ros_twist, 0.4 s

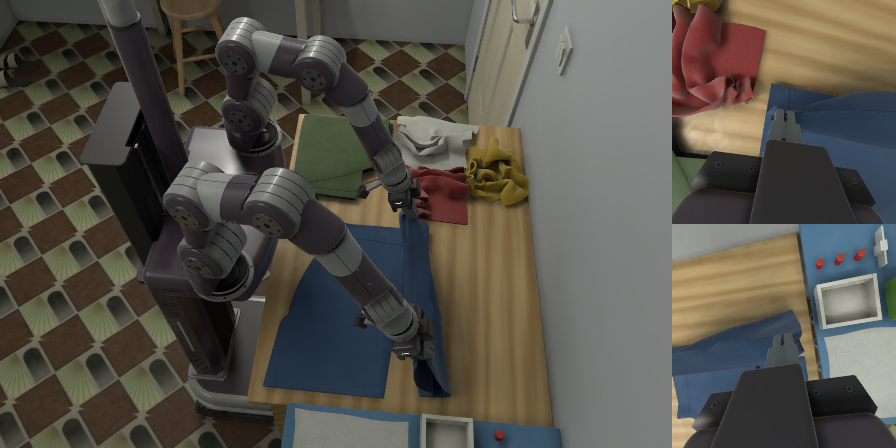R 488 -281 1016, 45 1 -89, 1 -100 -1, 3. L 457 128 926, 37 0 -93, 0 -100 0, 3. Base. Camera 361 -753 2140, -6 56 -83, 99 10 -1

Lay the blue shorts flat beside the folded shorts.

right_twist: {linear: {x: -0.001, y: 0.000, z: -0.001}, angular: {x: 0.00, y: 0.00, z: 0.00}}
right_gripper: {position: 0.006}
left_twist: {linear: {x: -0.001, y: 0.000, z: 0.000}, angular: {x: 0.00, y: 0.00, z: 0.00}}
left_gripper: {position: 0.001}
cmd_vel: {linear: {x: -0.242, y: 0.000}, angular: {z: 0.001}}
